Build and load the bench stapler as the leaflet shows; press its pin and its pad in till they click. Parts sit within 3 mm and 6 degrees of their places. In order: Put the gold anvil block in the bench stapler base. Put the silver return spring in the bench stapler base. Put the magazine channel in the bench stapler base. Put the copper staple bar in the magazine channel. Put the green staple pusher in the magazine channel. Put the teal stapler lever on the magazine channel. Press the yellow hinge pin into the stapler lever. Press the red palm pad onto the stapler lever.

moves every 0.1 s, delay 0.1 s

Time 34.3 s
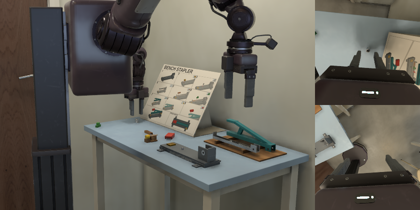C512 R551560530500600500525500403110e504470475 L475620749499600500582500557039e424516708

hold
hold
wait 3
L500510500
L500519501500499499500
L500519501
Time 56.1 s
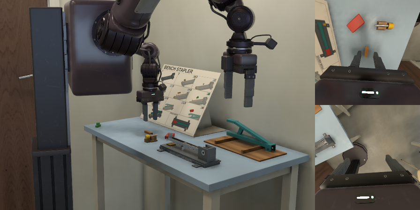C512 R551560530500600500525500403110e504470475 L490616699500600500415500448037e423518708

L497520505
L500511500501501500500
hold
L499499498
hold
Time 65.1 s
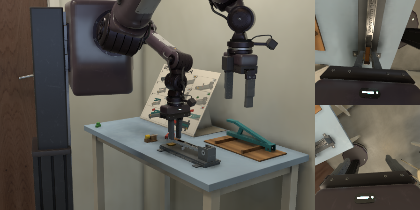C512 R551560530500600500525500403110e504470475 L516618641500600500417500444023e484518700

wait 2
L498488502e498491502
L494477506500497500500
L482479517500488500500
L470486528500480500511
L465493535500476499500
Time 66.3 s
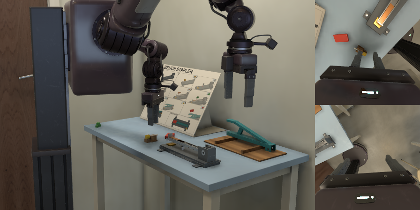C512 R551560530500600500525500403110e504470475 L491609667500600500466500406034e433516710

L464499536501475500500e436505480
L463500536501475500500e440500477
L463500536500474500500e451491474
L463499537500474500500e459485474
L464499537500474500500e467484475
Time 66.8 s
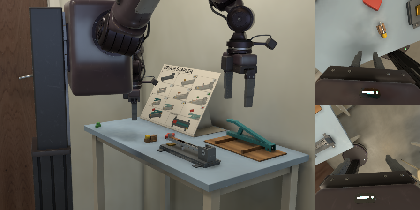C512 R551560530500600500525500403110e504470475 L471609688500600499515499401034e401513697

L464499537501474500500e471488475
L464499536501475500500e476492477
L463499536500475500500e482497480
L463500536500474501500e484498483
L463499536500474501500e489501487
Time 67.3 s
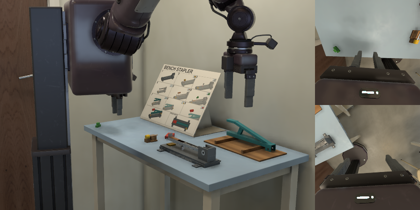C512 R551560530500600500525500403110e504470475 L451609709500600499561500420034e388509685

L464499536501474500500
L465501535501475500500
L469511530500479500500
L476521523500484500500e503508505
L487523512501491500500e503510505
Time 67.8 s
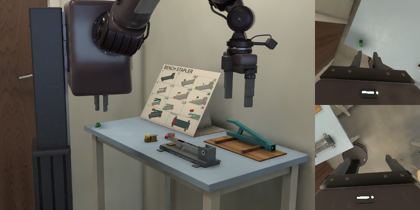C512 R551560530500600500525500403110e504470475 L433612728500600499589499455034e386510683

L496520503e504507505
L500511499e502504503
L500502498
hold
hold
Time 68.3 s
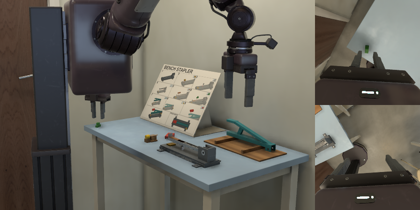C512 R551560530500600500525500403110e504469475 L431619730500600500592500460034e387512684

hold
hold
hold
L500499498
L501499498
hold
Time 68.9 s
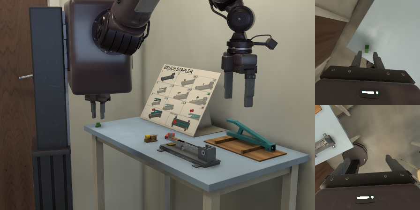C512 R551560530500600500525500403110e504469475 L432619730500600500592500460034e387512684

hold
L499499499
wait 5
L498508500
L497517501500499500500
L498517501
L499512500
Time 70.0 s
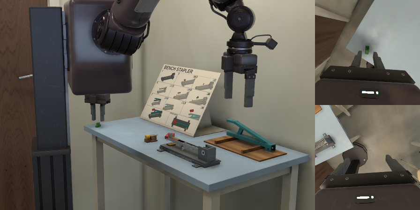C512 R551560530500600500525500403110e504469475 L431624730500600500592500460034e389514686

L499506499
hold
hold
L500499499500500500466
hold
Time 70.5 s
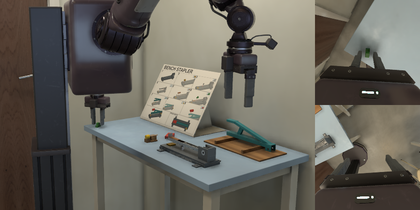C512 R551560530500600500525500403110e504469475 L431627730500600500592500460034e389514687

hold
L499499499
hold
hold
hold
hold
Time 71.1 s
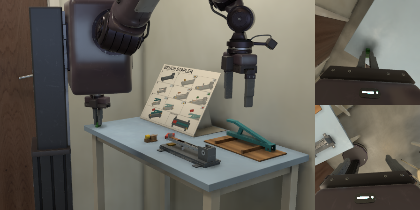C512 R551560530500600500525500403110e504469475 L431627730500600500592500460011e389514687

L501486498500501500500
L504474495500503500500e494495492
L514474483500510500500e494495492
L525479471500517500500e496494495
L532486464500522500500e501494501
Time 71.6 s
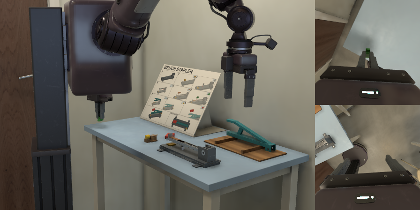C512 R551560530500600500525500403110e504470475 L437617724500600500585500447011e387511683

L535491462500524500500e505496506
L536494461500524500500e510500511
L535494461499524500500e511501513
L535493461499524500500e517503518
L536493461500524500500e522503522
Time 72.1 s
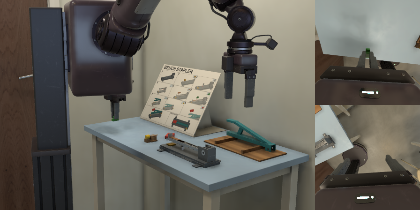C512 R551560530500600500525500403110e504470475 L457613702500600500552500415011e392511689

L535494461500524500500e528504525
L536494462500524499500e532505526
L535494462500523500500e540508527
L535493461499523500500
L535493462499524500500
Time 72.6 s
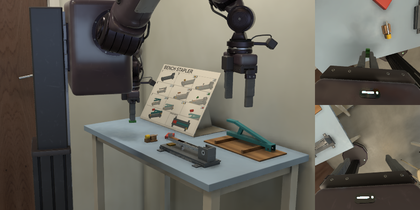C512 R551560530500600500525500403110e504470475 L477609681500600500508500400011e413514704

L535493462500524500500
L535494461500524500500
L535494461500524499500
L535493461499524499500
L536493461499524500500e572497496
